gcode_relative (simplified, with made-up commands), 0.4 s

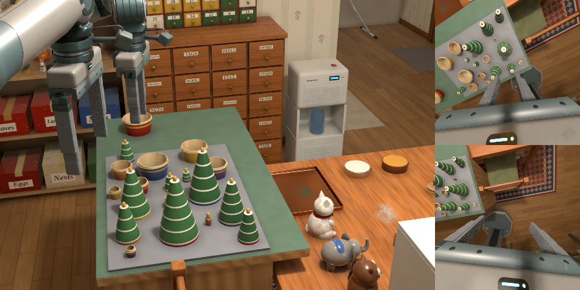R 511 -112 479, 0 0 -100, 0 -100 0, 128. L 489 267 369, -1 0 -100, 0 -100 0, 43. Base. Camera 874 -953 947, -14 87 -47, 99 14 -3

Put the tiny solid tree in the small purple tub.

T1 G91 G1 X0.3 Y0.4 Z-0.1
T2 G91 G1 X57.8 Y25.9 Z-73.6 A0.1 B-0.1 C-0.1 S29.9
